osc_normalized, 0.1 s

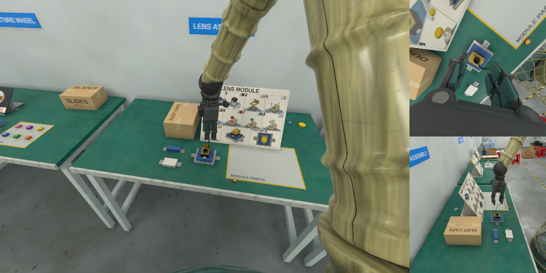R 726 -194 161, 2 0 -100, -99 12 -2, 46. Base. Camera 132 -21 666, 73 -19 -65, -25 -97 0

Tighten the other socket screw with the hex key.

[-0.003, 0.000, 0.001, -0.005, 0.001, 0.349, 0.18, 0.000, 0.000, 0.000]
